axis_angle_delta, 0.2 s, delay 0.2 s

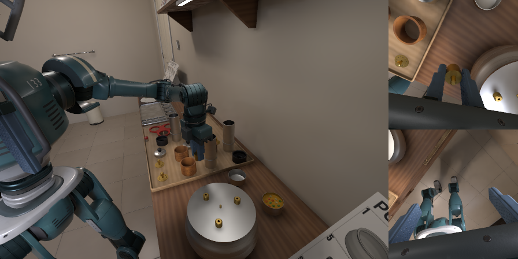R 369 -188 1244, 0 0 -100, 0 -100 0, 110. L 444 244 995, -1 0 -100, 80 -60 -1, 24. Base. Camera 613 -223 1364, -31 82 -48, 95 31 -8

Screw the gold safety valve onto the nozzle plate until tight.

right position: 0.0 0.0 0.0; rotation: 0.88 0.48 -0.01 0.1
left position: 5.7 -8.7 0.5; rotation: 0.01 -0.02 1.00 23.6; gripper: 0.1
base: 0.0 0.0 0.0
